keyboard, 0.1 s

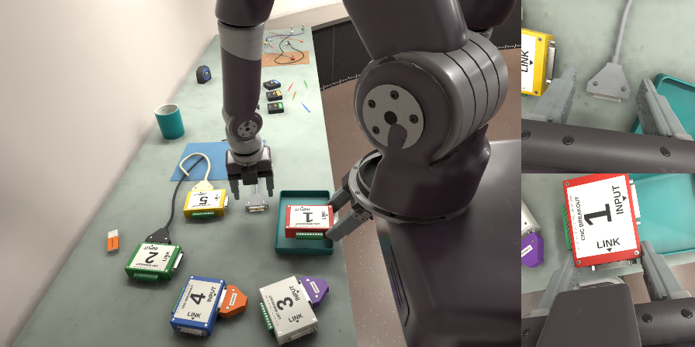R 98 491 473, -60 80 5, 12 3 99, 69. L -68 509 601, -2 98 20, 100 1 4, 68. Camera 555, -6 61 79, 100 10 0

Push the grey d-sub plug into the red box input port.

R> x10 L> f1
